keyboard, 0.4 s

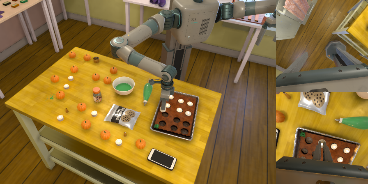R 171 989 872, 0 100 0, 20 0 98, 9. L 846 752 1235, 0 100 0, -95 0 -32, 128. Base. Camera 1075, 1 71 71, 100 -2 0

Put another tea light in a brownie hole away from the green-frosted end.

R> d8 f11 s2 x1
